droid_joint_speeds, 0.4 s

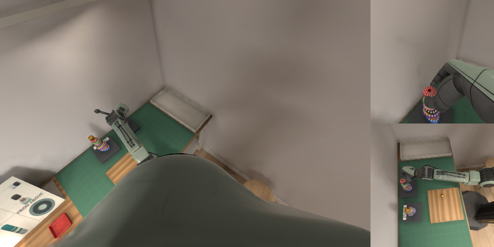R joints -34 27 72 -19 -52 75, 720 399 221, 24 54 -81, 92 -40 0, 19, tips 20 30 148, 20 81 150, 8 54 75, -14 52 67. Torso joints 816. Base. Camera 99 -9 980, 53 -7 -84, -13 -99 0

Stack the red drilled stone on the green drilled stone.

[0.00, -0.01, -0.15, -0.04, 0.15, 0.07, 0.97, 0.000, -0.004, 0.002, 0.000, 0.003, 0.003, 0.000, 0.000, 0.000, 0.000, 0.000, 0.000, 0.000, 0.000, 0.000, 0.000]
